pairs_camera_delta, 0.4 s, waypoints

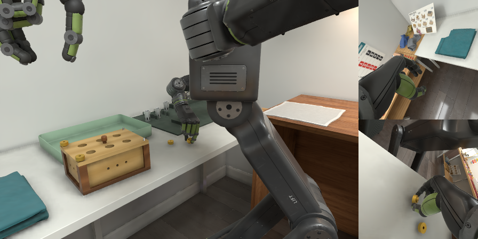R 41 79 1062, -8 97 23, 57 24 -79, 10, tips 15 29 124, 15 65 125, 7 44 66, -10 41 59, -22 41 53. L -162 -84 321, 2 95 31, 99 -6 10, 34, tips 15 -22 124, 23 -71 125, 7 -71 125, -10 -41 66, -21 -39 60. Base. Camera 1192, -3 -95 -31

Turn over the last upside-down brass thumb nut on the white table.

R: position x=-1 y=-1 z=-2 rotation rx=+9.3 ry=+3.8 rz=-12.6 grip=-10 thumb thumb_x=+1 thumb_y=+6 thumb_z=-1 index index_x=+1 index_y=-5 index_z=-1 middle middle_x=+0 middle_y=+0 middle_z=+0 ring ring_x=+0 ring_y=+0 ring_z=+0 little little_x=+0 little_y=+0 little_z=-1 | L: position x=+0 y=+0 z=+0 thumb thumb_x=+0 thumb_y=+0 thumb_z=+0 index index_x=+0 index_y=+0 index_z=+0 ring ring_x=+0 ring_y=+0 ring_z=+0 little little_x=+0 little_y=+0 little_z=+0 | base forward=+0 left=+0 turn_left=+0.0
